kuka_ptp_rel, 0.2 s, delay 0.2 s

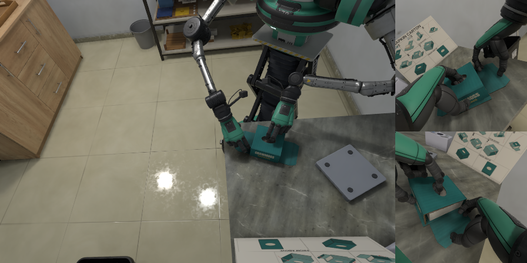R joints 54 22 -81 78 80 -40 -5, 436 80 18, -24 21 -95, 57 82 3, 50, tips 18 16 124, 24 81 125, 7 83 124, -10 41 64, -21 39 58. L joints 25 56 -74 132 -12 -83 102, 355 155 50, 24 -5 -97, -91 -35 -21, 40, tips 16 -21 124, 23 -76 125, 6 -76 124, -9 -41 59, -22 -41 54. Torso joints 416. Base. Camera 854 318 834, -35 -43 -83, -65 75 -12

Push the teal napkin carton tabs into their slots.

R: GRIP(54.6)
L: PTP_REL {A1 -0.49, A2 -0.40, A3 -0.65, A4 -0.53, A5 -2.63, A6 -0.14, A7 0.67}
L: GRIP(24.9)
L: SET_middle({middle_x 1.1, middle_y -0.6, middle_z 0.4})
